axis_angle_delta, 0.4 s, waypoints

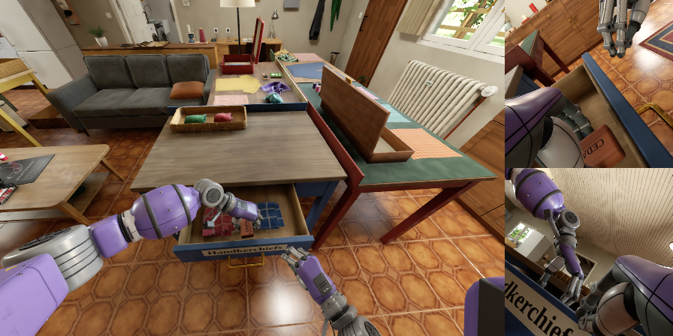R 322 -126 781, 71 35 -62, 55 27 79, 0, tips 15 42 124, 24 50 125, 6 51 125, -10 41 60. L 441 -13 754, 0 0 -100, 0 100 0, 39, tips 16 -17 125, 21 -72 125, 4 -71 125, -13 -71 122. Base. Head -5 45. Camera 162 -7 1330, 70 -6 -71, -9 -100 0

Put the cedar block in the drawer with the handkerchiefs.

right position: 0.0 0.0 0.0; thumb: 0.1 0.3 -0.1; index: 0.0 -0.2 -0.1; middle: 0.0 -0.1 0.0; ring: 0.0 0.0 0.0
left position: -0.2 -0.1 -3.1; rotation: -0.08 -0.98 -0.19 0.1; gripper: 2.5; thumb: 0.0 -2.5 -0.5; index: -0.1 1.3 -0.3; middle: 0.0 1.0 -0.4; ring: 0.0 0.3 -0.1
head: 0.0 0.2
